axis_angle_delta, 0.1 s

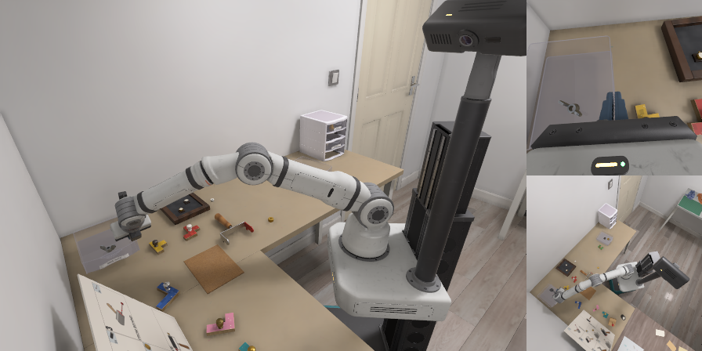R 854 51 868, 44 -46 -77, -73 -69 0, 2. Base. Camera 299 794 1489, 10 -88 -46, -99 -10 -4

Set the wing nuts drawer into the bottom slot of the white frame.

position: 0.0 0.0 0.9; rotation: 0.25 -0.09 -0.96 0.2; gripper: 0.0
base: 0.0 0.0 0.0
